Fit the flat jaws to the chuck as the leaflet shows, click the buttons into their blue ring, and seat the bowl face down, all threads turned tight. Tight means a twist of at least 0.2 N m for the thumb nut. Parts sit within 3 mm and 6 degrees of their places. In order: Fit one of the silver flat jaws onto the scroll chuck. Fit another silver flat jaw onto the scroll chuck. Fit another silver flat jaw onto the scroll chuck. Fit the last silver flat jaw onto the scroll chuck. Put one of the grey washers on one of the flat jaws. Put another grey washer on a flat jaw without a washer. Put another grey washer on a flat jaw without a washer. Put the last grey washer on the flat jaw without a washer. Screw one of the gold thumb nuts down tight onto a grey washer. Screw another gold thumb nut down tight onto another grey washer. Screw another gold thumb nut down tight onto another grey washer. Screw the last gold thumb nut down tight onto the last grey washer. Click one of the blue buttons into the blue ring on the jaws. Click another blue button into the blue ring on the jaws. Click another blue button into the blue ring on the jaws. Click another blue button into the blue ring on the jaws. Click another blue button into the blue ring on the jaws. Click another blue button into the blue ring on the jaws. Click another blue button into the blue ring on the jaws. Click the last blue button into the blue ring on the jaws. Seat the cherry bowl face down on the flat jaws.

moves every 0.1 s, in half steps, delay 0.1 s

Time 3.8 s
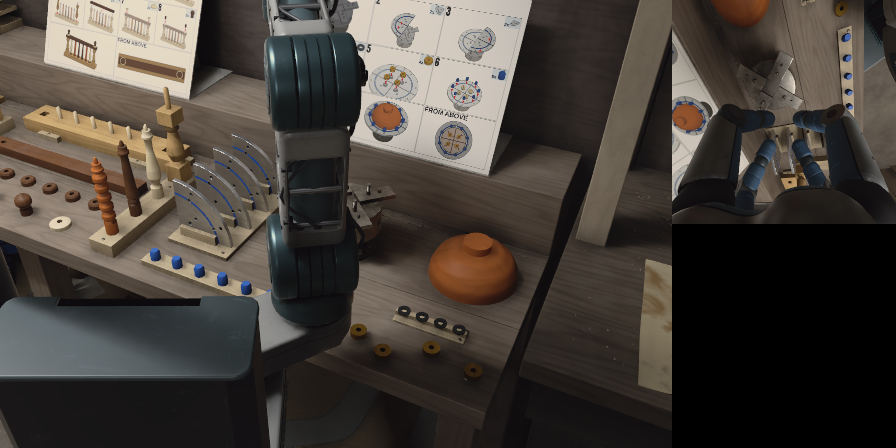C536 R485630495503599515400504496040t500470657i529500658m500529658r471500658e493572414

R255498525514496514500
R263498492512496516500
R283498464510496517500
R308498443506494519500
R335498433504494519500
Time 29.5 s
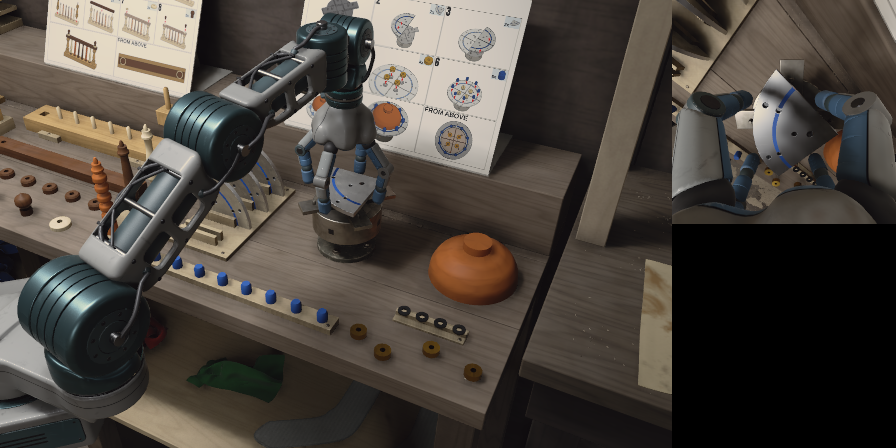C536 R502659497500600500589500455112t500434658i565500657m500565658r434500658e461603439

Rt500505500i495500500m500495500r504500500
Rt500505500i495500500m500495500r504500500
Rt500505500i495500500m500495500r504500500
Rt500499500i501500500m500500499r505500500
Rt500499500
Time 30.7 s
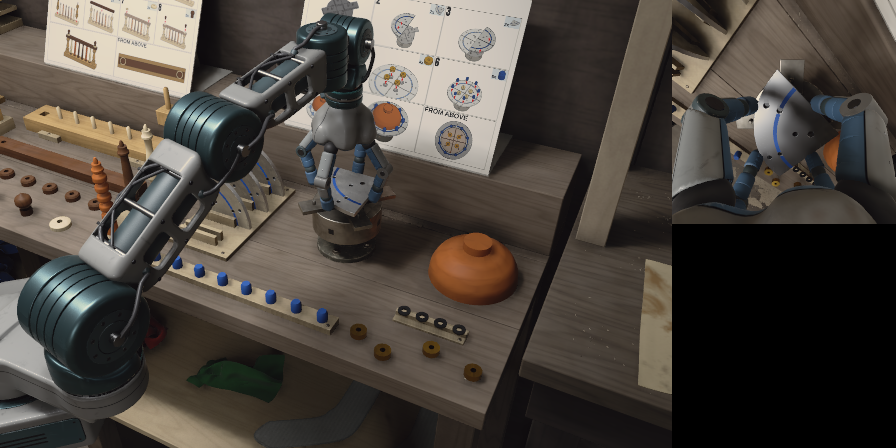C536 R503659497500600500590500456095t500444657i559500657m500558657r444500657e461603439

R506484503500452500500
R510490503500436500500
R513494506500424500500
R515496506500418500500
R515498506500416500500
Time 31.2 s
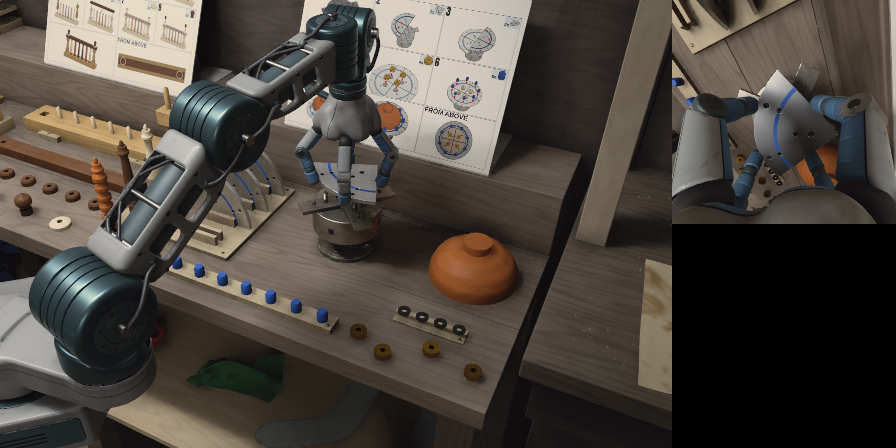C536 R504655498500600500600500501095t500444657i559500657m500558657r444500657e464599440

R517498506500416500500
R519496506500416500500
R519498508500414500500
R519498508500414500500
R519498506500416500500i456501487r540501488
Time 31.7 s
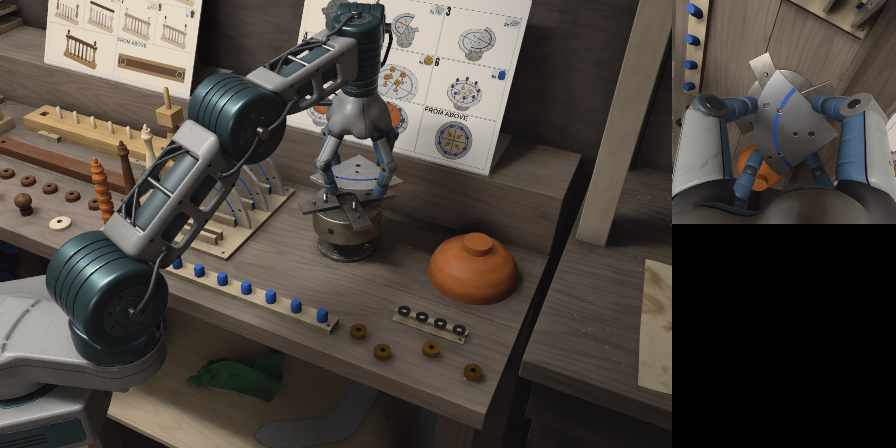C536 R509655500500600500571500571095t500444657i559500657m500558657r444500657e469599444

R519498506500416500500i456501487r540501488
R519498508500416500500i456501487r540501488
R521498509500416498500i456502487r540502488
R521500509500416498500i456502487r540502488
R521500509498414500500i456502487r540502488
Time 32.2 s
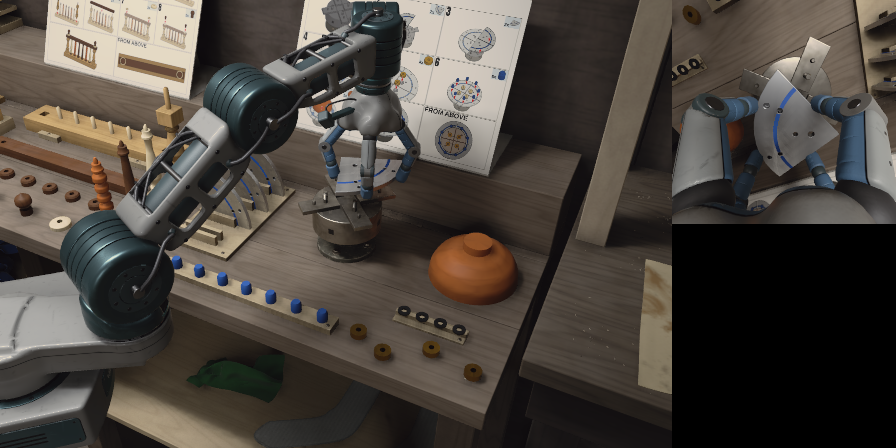C536 R514655502500600501501499600095t500444657i559500657m500558657r444500657e472599450

R521500509498414500500i456502487r540502488
R519500510500416498500i456502487r540502488
R521500507500420498500i456502487r540502488
R519500506500428498500i456502487r540502488
R513504508500442498500i456502487m501457487r540502488
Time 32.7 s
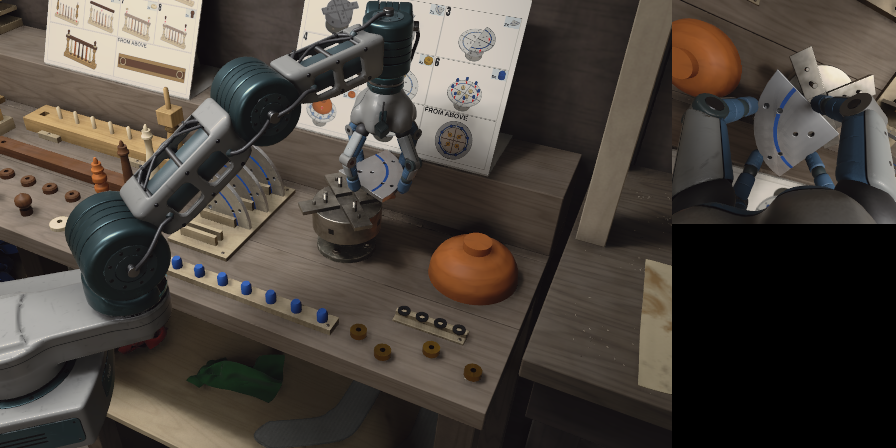C536 R520656504500600500431500572095t500444657i559500657m500558657r444500657e473599457

R511506505500458498500i456502487m501457487r540502488
R510504503500476500500i456502487m501457487r540502488
R506500503i456502487m501457487r540503488
Ri456503487m501457487r540503488
R500496500500500498500i456503487m501457487r540503488
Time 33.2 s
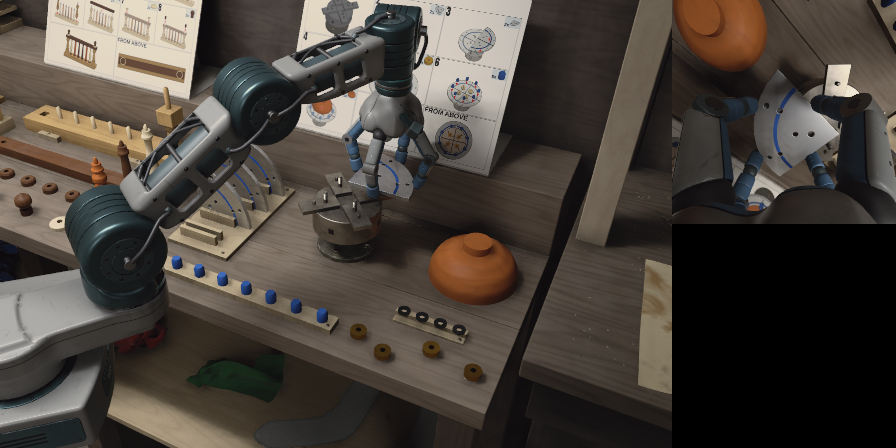C536 R522658505499600500411499546095t500444657i559500657m500558657r444500657e473601460

R500498498i456503487m501457487r540503488
Ri456503487m501457487r540503488
Ri456503487m501457487r540503488
R500500500i456503487m501457487r540503488
R500504500500498502500i456503487m501457487r540503488
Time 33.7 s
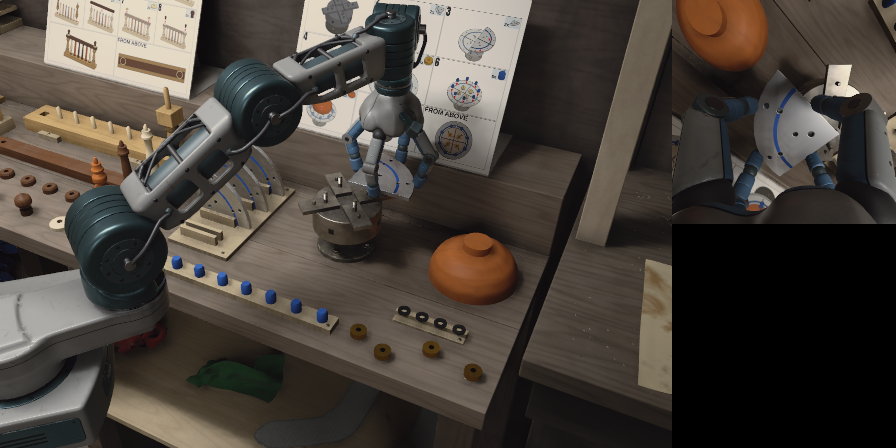C536 R522657505500600500411500546095t500444657i559500657m500558657r444500657e473601459

R500508502i456503487m501457487r540503488
R500510502i456503487m501457487r540503488
R500510500i456503487m501457487r540503488
R500510498i456503487m501456487r540504488
R498510498i456504487m501456487r540504488
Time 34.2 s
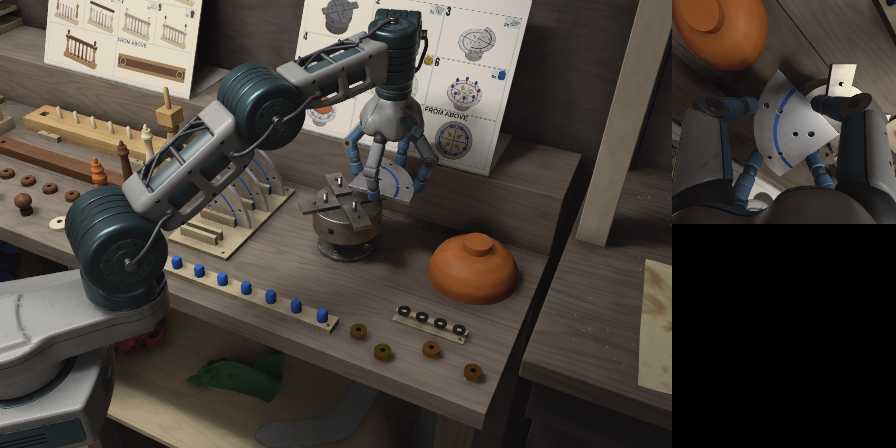C536 R522660505499600500411499545095t500444657i559500657m500558657r444500657e474603460

R498510498i456504487m501456487r540504488
R500510500500500502500i456504487m501456487r540504488
R500510500t500526495i456504487m501456487r540504488
R498512500i456504487m501456487r540504488
R500510500i456504487m501456487r540504488
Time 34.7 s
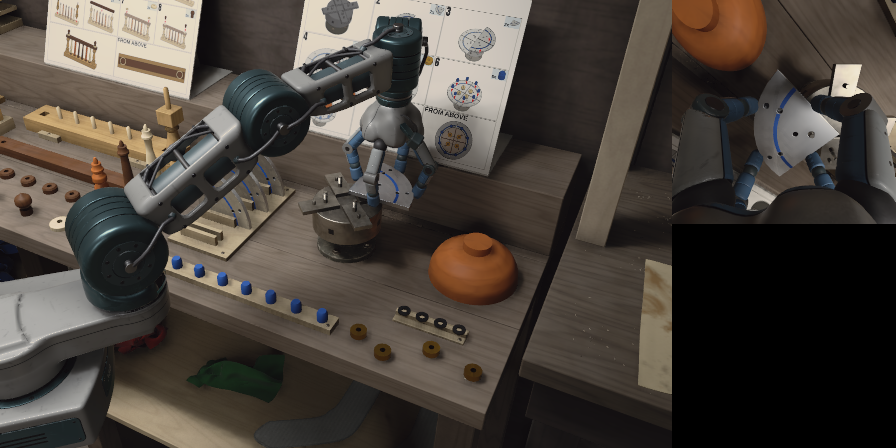C536 R522663505499600500411499545095t500444657i559500657m500558657r444500657e476605459

R500510500i456504487m501456487r540504488
R498506500i456504487m501456487r540504488
Ri455504487m501456487r540504488
Ri455504487m502456487r540504488
Ri455504487m502456487r540504488
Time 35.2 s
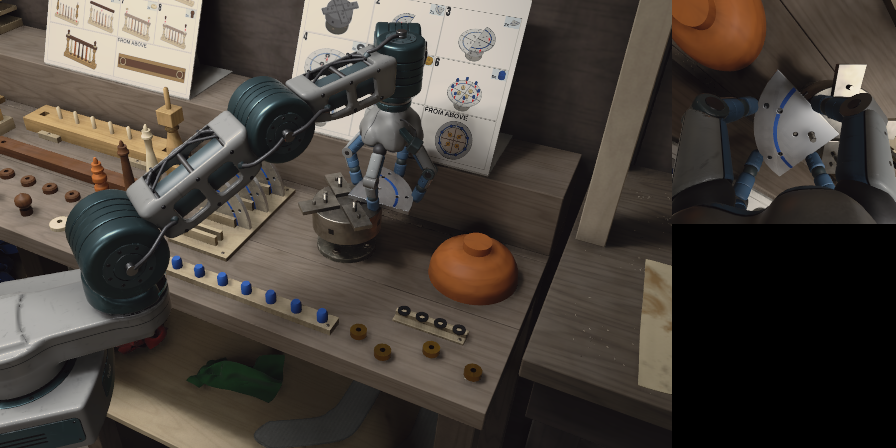C536 R522665505499600500411499545095t500444657i559500657m500558657r444500657e477607459

Ri455504487m502456487r540504488
Rt500513498i476502496m501477496r521502496
Rt500499500i501500500m500499500r501500500
Rt500498500i502500500m500502500r498500500
Rt500496500i504500500m500504500r496500500
Rt500491500i508500500m500508500r491500500
Rt500491500i508500500m500509500r490500500
Rt500495500i503500500m500504500r494500500
Rt500499501
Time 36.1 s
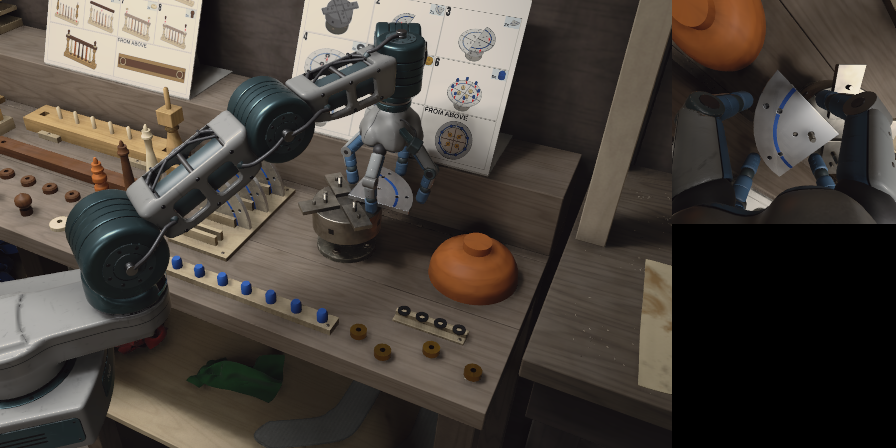C536 R522665505499600500411499545115t500434657i568500657m500567657r434500658e477607459

R500490500
R500474500
R500462500500500498500
R500458500
R500468500500500498500
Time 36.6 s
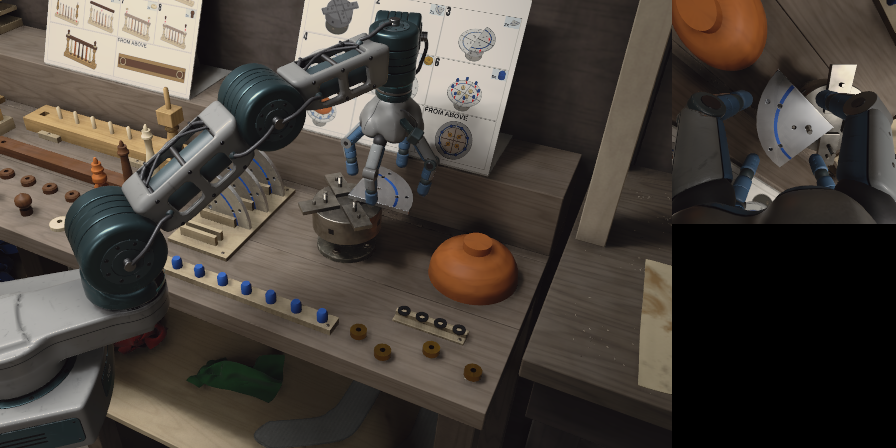C536 R522659505499600500411499545114t500434658i567500657m500567657r434500657e474603459

R498482502
R500494500
hold
hold
R485488504502504496500t500505500i493500500m500493500r506500500
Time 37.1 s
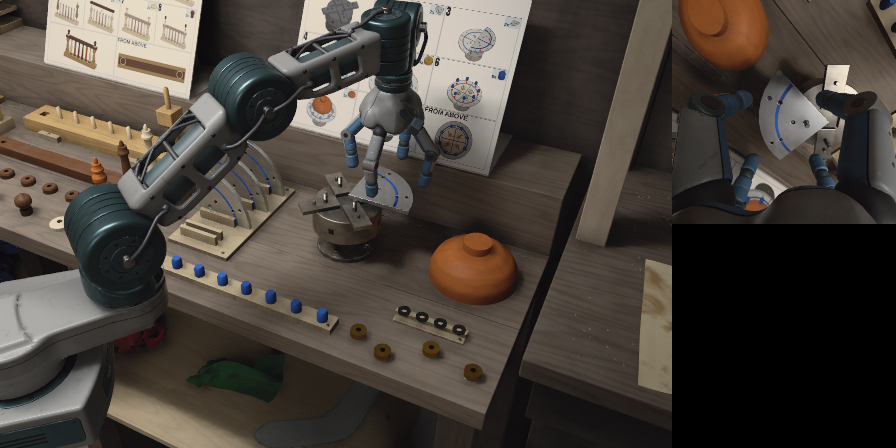C536 R522656505500600500411500545114t500434658i567500657m500567657r434500657e471599460

R469480506503508494500t500511500i487500500m500487500r512500500
R441480507505518495500t500511500m500487500r512500500
R416488510506524497500t500511500i488500500m500488500r512500500
R400494509506528501500t500512500i488500500m500488500r512500500
R392500510503530504500t500512500i488500500m500488500r512500500
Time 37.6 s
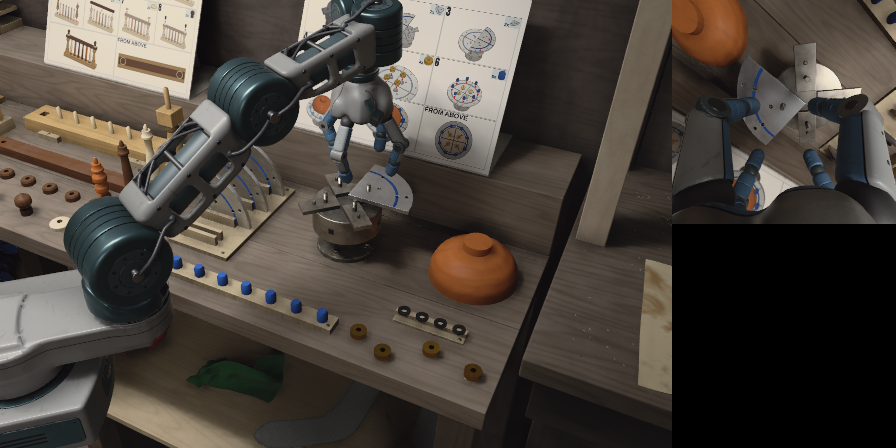C536 R509652507506600504418503556086t500447658i553500657m500552657r447500658e472600457

R385502514501534506500t500513500i488500500m500488500r512500500
R377504515501536506500t500513500i488500500m500488500r512500500e447496473
R373504514501536508500t500513500i488500500m500488500r512500500e436498464
R371504514501536508500t500506500i489500500m500489500r511500500e431496469
R371508518499536508500t500505500i495500500m500495500r506500500
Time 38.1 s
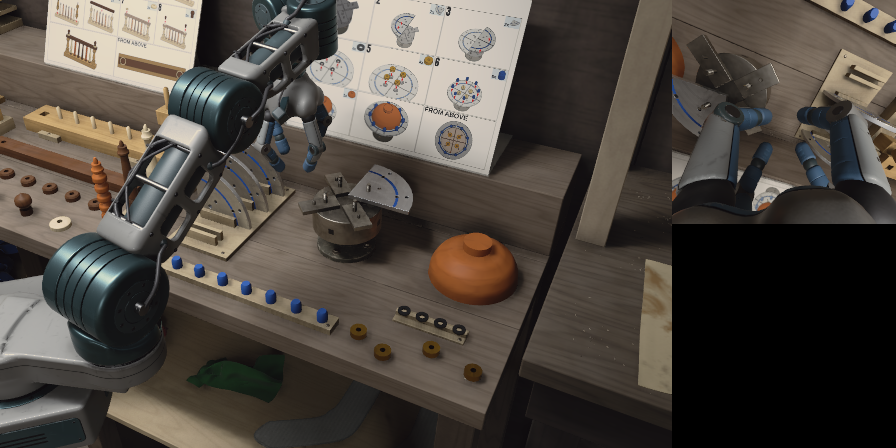C536 R479652511504600504439499579049t500467658i535500657m500535657r465500658e461600451

R372512520497536508500i499500500m500499500r501500500
R379514517495534505500t500507498i494500498m500495498r506500498
R391518514495532505500t500501500i498500500m500498500r502500500
R418530512498524504500
R459548505
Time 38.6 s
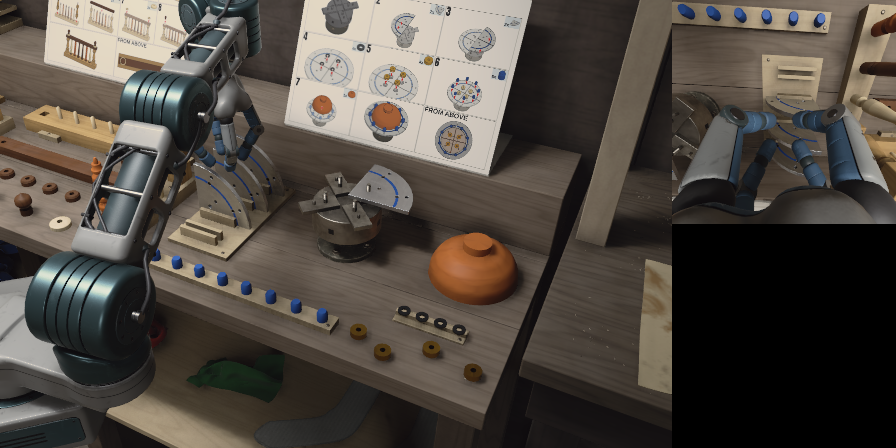C536 R448656515501600500466500594038t500472657i529500657m500529657r472500657e445600450

R490558501500502502500t500499500
R500554500
R500540500
hold
hold
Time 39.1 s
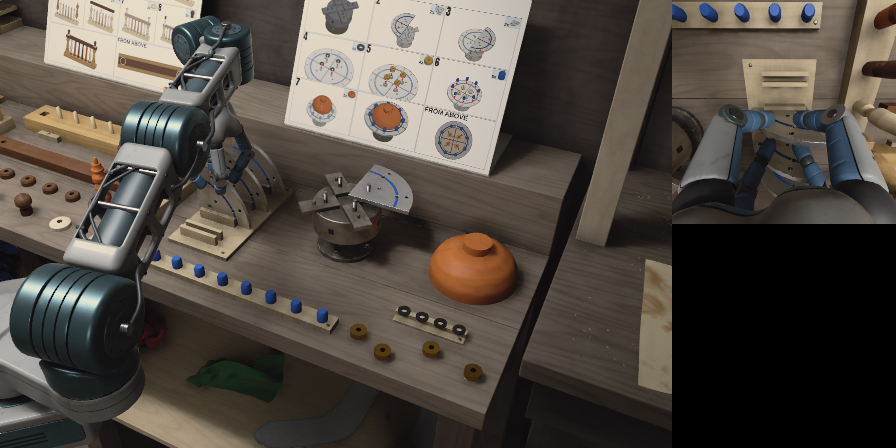C536 R444668515500600500469500595040t500471658i530500657m500529657r471500658e443611451

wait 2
Rt500505500i495500500m500496500r505500500
R500500500
Rt500505500i495500500m500495500r505500500
Rt500505500i495500500m500495500r505500500
Rt500505500i495500500m500495500r505500500
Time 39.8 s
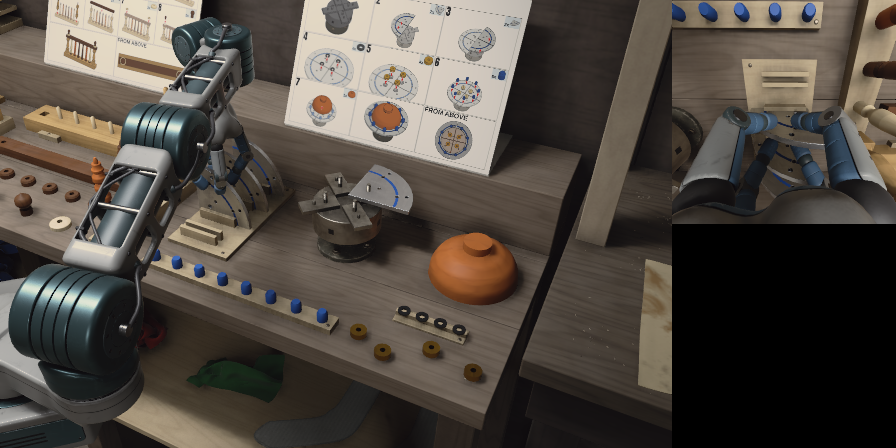C536 R444668515500600500468500595031t500475658i525500657m500526657r475500658e443612451

Rt500505500i495500500m500495500r505500500
Rt500505500i495500500m500495500r506500500
Rt500505500i495500500m500495500r505500500
Rt500506500i495500500m500495500r506500500
Rt500500499i495500500m500495500r501500500
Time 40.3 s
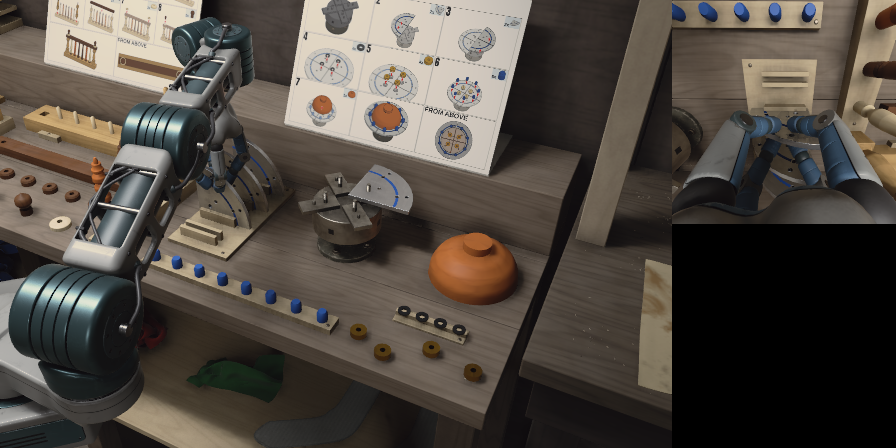C536 R444668515500600500468500595017t500483658i518500658m500519657r482500658e443612451

Rt500505497i494500497m500494497r507500496
R500502500t500514492i480500488m500480488r522500487
Rt500523487i469500478m500469478r534500477
Rt500524485i466500475m500465475r536500474
Rm500466475
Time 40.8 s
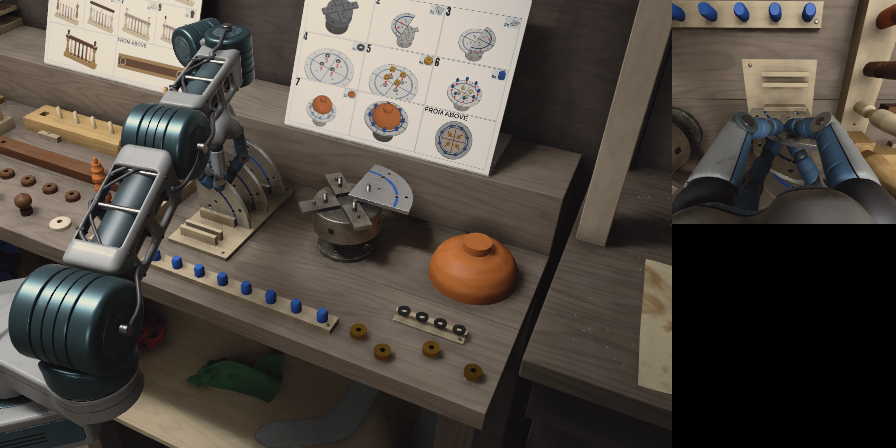C536 R445668515500600500468500595010t500486656i514500656m500515657r485500657e443612451

R500498500e491500489
Re482500480
Re477498477
Re478502481
Re476504483
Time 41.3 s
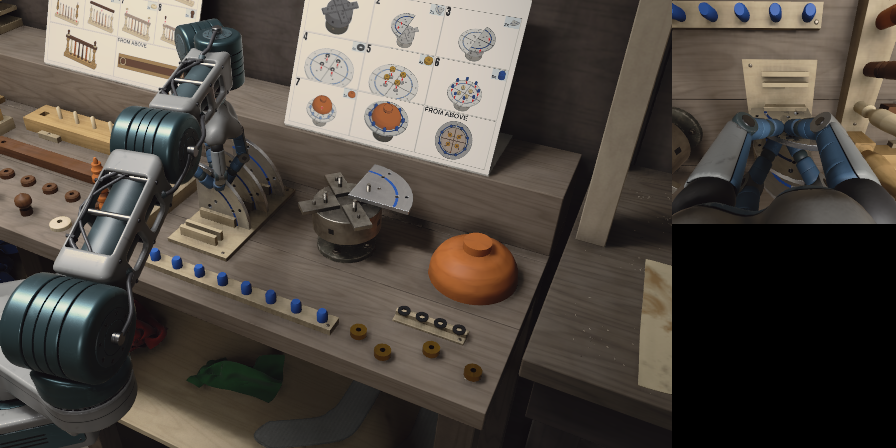C536 R445668515500600500468500595010t500486656i513500656m500515656r485500657e440612448

Re476504485
Re473502487
hold
R500488500e484500496
R500470500
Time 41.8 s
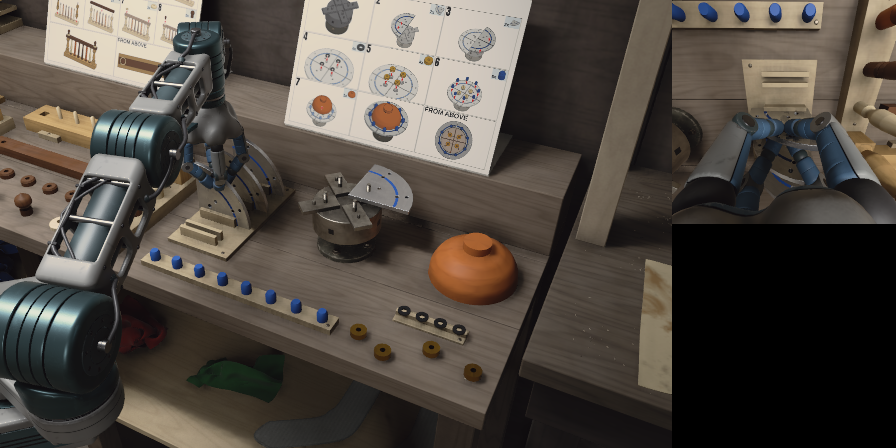C536 R445668515500600500468500595010t500486656i513500656m500515656r485500657e435611445

R500442500
R504414502
R514394502500502500500
R525384497500506500500
R537394491504520499500
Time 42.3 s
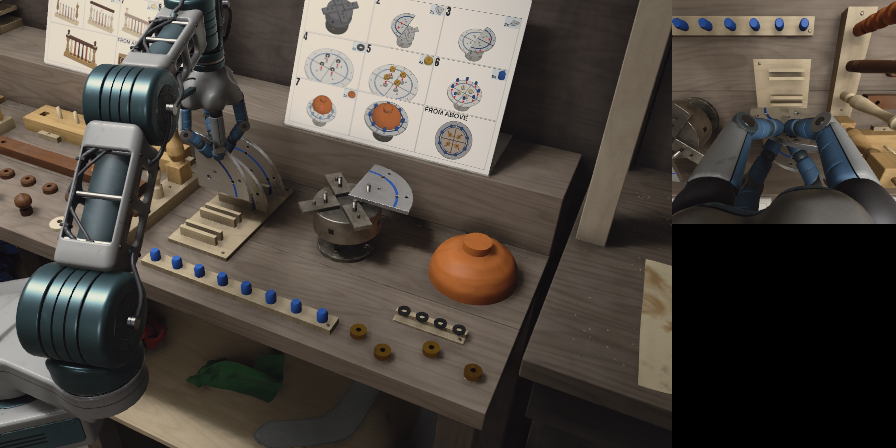C536 R447649515500600500469500595010t500486656i513500656m500515656r485500657e436595444

R555418483510542497500
R566442474517560496500
R571464469523570495500
R564480470529574494500t500522487i469500477m499466475r535500474e485454426
R558490469533576496500e481442415
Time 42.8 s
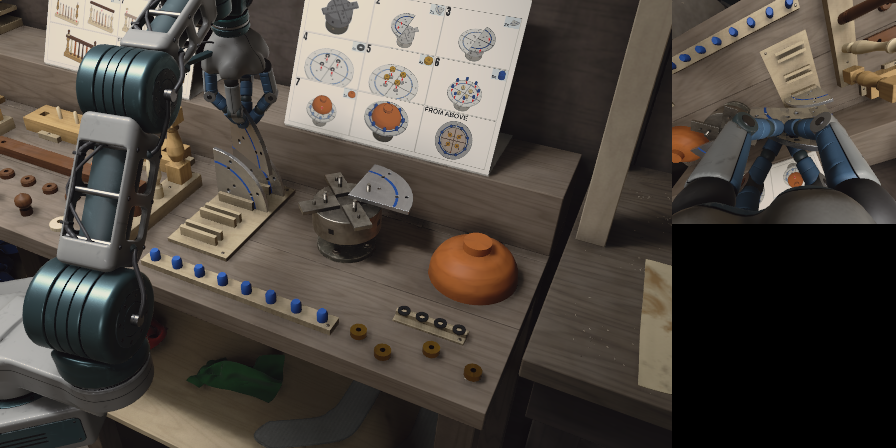C536 R462633510504599514515486598010t500486656i513500656m500515656r485500657e439585436

R558498469536578499500m499466474
R557500467540576505500m499466474
R550498468543572510500m499466474
R546500474545568512500m499466475
R544502473548566516500m499466475
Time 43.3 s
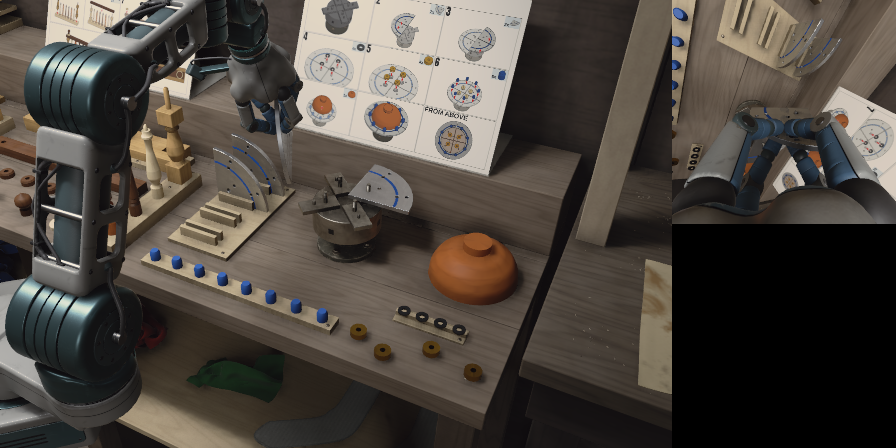C536 R477632504519590539572461558010t500486656i513500656m500515656r485500657e435577415

R542504473550564518500m499466475
R542508473554562523500m498466475
R540510473555558527500m498466475
R538510473557554529500m498466475
R535514476560550532500m498466475
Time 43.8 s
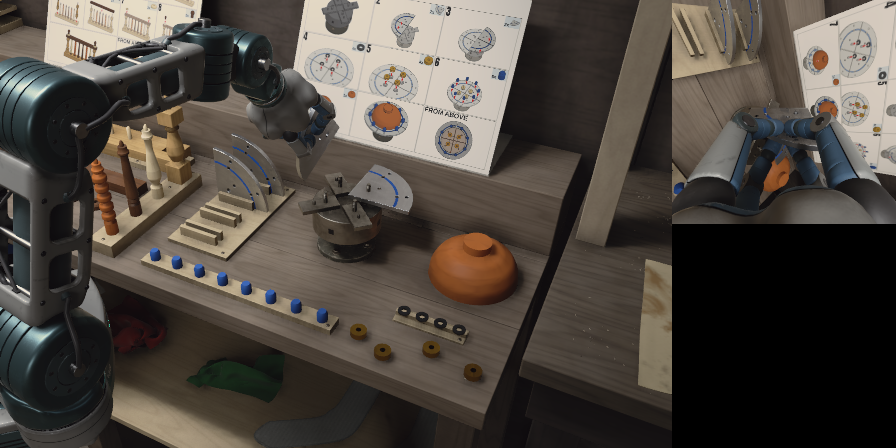C536 R488634498531572562594468491010t500486656i513500656m500515656r485500657e429575399

R533518478562546534500t499521487m498466475
R531520476564542536500m498466474
R527522477566538539500m498466474
R523526479567532541500m498466474e515522496
R518532482567528541500m498466474
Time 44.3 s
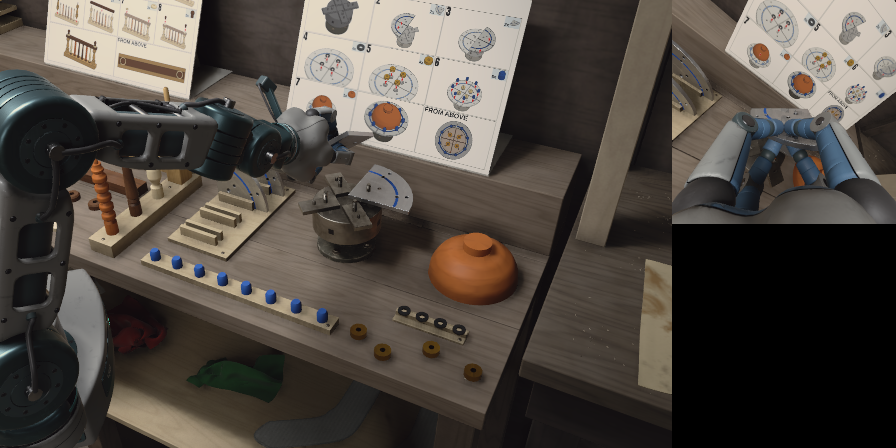C536 R497638493540544581584517449010t500486656i513500656m500515656r485500657e428576393

R510536483570522539500t499521487m498466474
R504546486570514535500t499521487m498466474
R500564486561508524500t499521487m498466475
R496572483547506512500t499521487m498466475
R496564483528504504500t499521487m498466474
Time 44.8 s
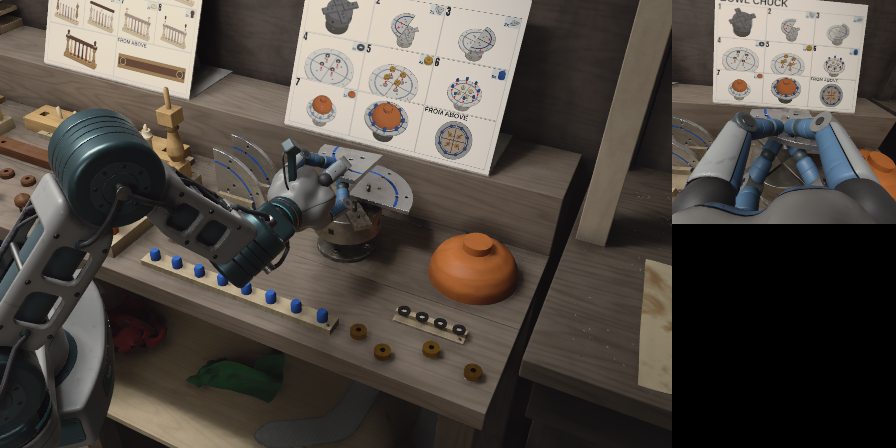C536 R499650489545508589564567462010t500486656i513500656m500515656r485500657e442588398

R495544489t499521487m498466474
R497522496t499521487m498466474
Rt499521487i469500478m498466474
Rt499521487m498466474
R500498502502498498500t499521487m498466474
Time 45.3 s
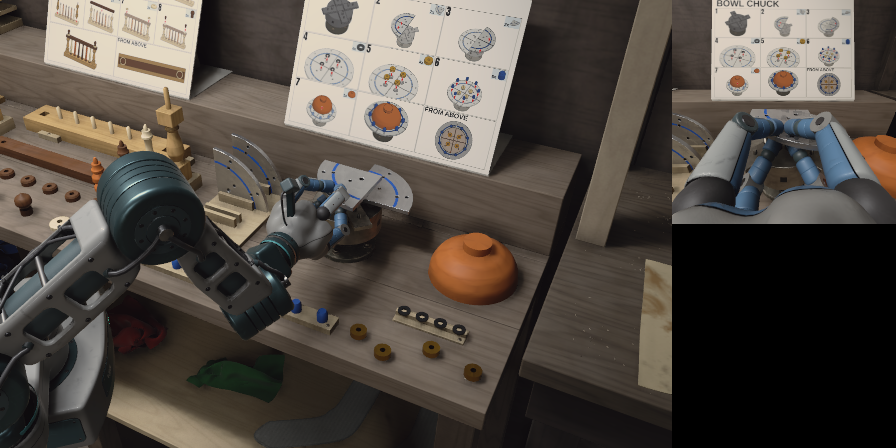C536 R498657487546501589563570467010t500486656i514500656m500515656r485500657e450602400

Rt499521487m498466474
Rt499521487m498466474
Rt499521487m498466474
R500502500t499521487m497466474
R500508502502500498500t499521487m497466474
R500510502t499521487m497466474
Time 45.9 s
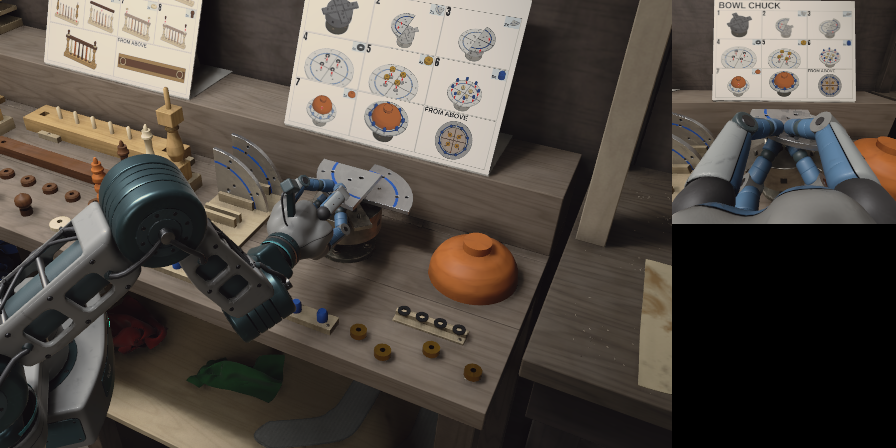C536 R498657487545500589564570468010t500486656i514500656m500515656r485500657e451603400

R500510502502500498500t499521487m497466474
R500510500502500498500t499521487m497466474
R500512500t499521487m497466474
Rt499521487m497466474r535500473
R500502500t499521487m497466474
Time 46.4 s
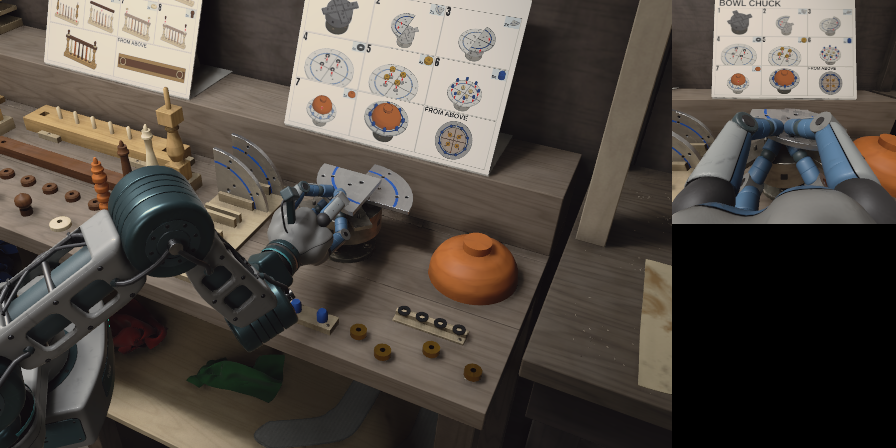C536 R498661487545498589564570469010t500486656i514500656m500515656r485500657e452608400

Rt499521487m497466474
Rt499521487m497466474
Rt499521487m497466474
Rt499514492i479500487m498476485r525500485
Rt500503498i495500497m499494497r506500497
Rt500498500i501500500m500502500r498500500
Rt500497500i503500500m500503500r497500500
Rt500494500i506500500m500506500r494500500
Rt500492500i508500500m500508500r493500500
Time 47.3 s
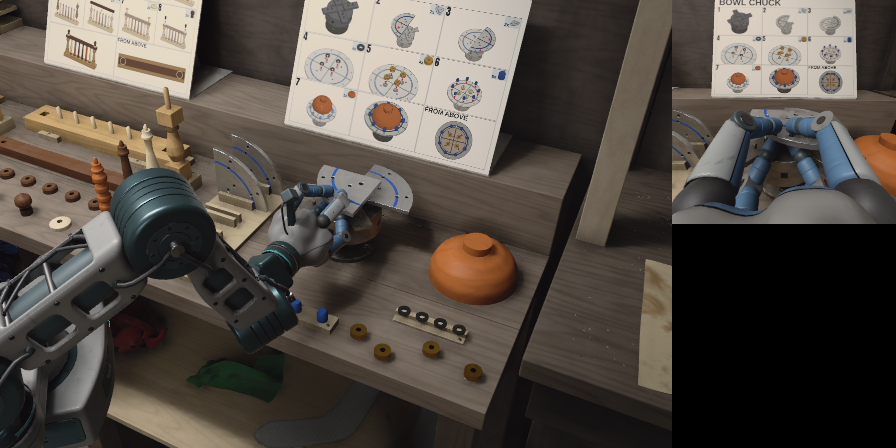C536 R498661487545498589564570469015t500483657i516500657m500518657r483500657e452608401

Ri507500501m500508501r493500500
Rt500497501i504500501m500504501
R498502498m500500501r499500500
R493502489m500499500
R487500478
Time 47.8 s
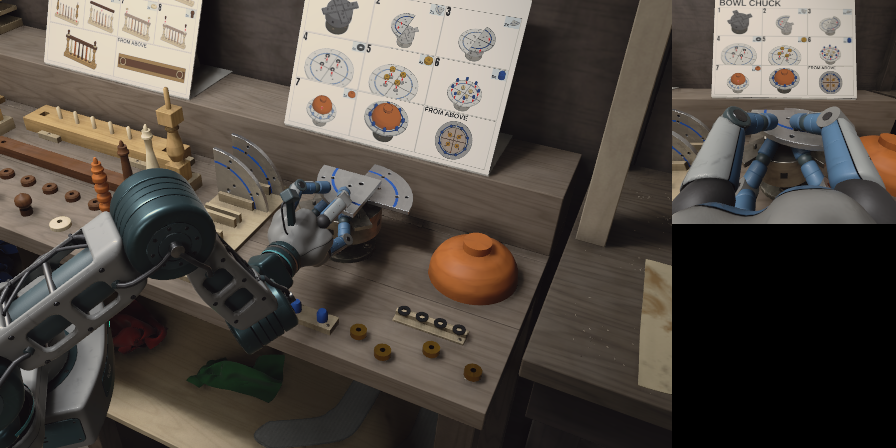C536 R498661487545498589564570469030t500476657i524500657m500525658r475500657e452608400

R482498465e479502473
R480500463
R484500468
R489500478
R495500489
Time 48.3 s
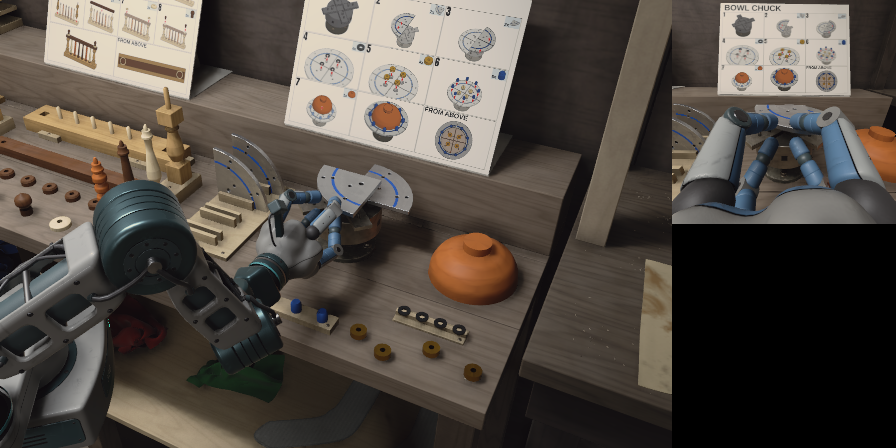C536 R494661479545498589564570469029t500476658i524500658m500524657r476500657e448609395

hold
hold
R498480498492500503500t500498500i502500500m500502500r498500500
R497460494481498504500t500486500i514500500m500514500r486500500
R496450498464496497500t500475500i526500500m500526500r474500500
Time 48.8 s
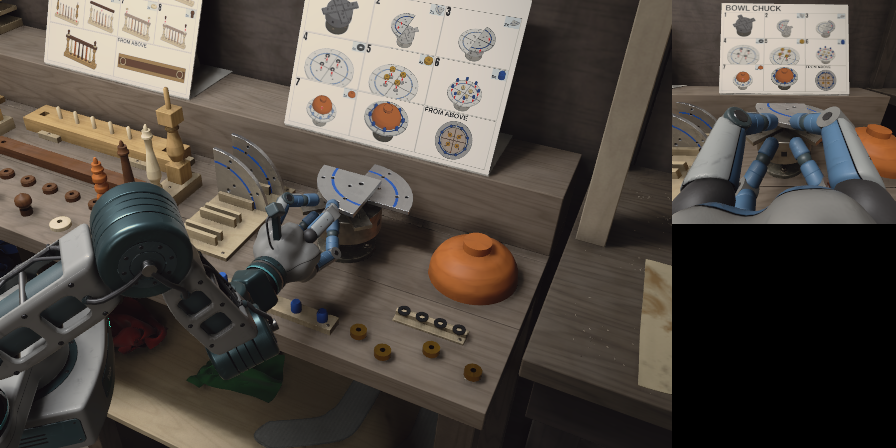C536 R493660478545500589564570468030t500476658i524500658m500525657r476500657e447606393

R500456502447494489500t500471501i535500500m500535500r465500500
R503460506434488478500t500471500i531500500m500530500r469500500
R507466507428482467500
R509470509426474460500
R509474511429468459500
